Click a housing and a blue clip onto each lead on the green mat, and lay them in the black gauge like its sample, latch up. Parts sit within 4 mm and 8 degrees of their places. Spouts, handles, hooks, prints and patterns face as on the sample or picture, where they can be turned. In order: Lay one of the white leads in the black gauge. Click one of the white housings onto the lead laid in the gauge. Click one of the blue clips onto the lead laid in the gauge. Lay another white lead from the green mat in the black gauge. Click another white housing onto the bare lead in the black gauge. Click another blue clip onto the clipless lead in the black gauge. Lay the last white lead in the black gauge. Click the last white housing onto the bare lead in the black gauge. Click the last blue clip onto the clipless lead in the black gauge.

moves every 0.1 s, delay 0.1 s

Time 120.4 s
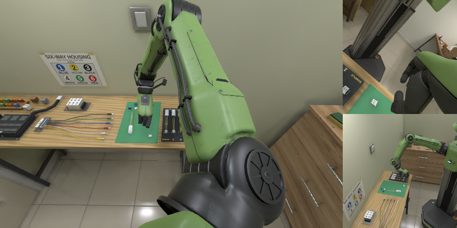C548 R474628354487599492507493401010t517529606i518565607m506543575r490540566e505526350 E445548

R499523500e500523500
R500524500e500523500
R500523500e500523500
R499519500e501521500
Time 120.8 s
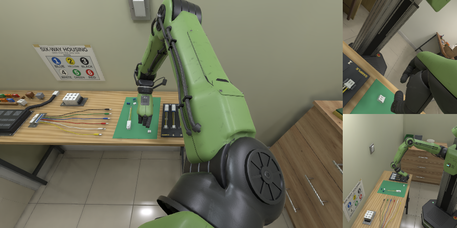C548 R474628354487599492507493401010t517529606i518565607m506543575r490540566e505527350 E445548

R499513500e501516499
R500506500e501510500
hold
hold
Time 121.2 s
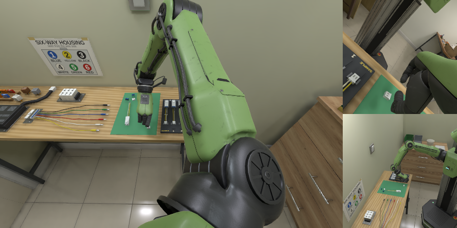C548 R473626354486599491507492401010t517529606i518565607m506543575r490540566e505526350 E445548

R500501499
R500506499e500506500
R500514500e500514500
R500521500e499521500
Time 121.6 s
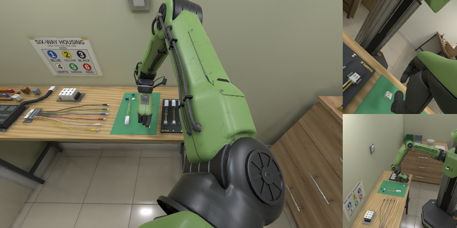C548 R474627354486599491507492401010t517529606i518565607m506543575r490540566e505526350 E445548

R499524500e499523500
R499523500e499523500
R500517500e500519500
R500508500e501511500
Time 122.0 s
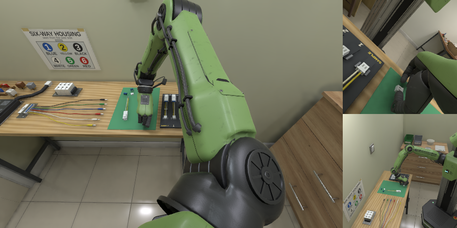C548 R473627354487599491507492401010t517529606i518565607m506543575r490540566e505526350 E445548

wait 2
Rt500500501
hold
Rt500502501i500498500
Rt500504500i500495500
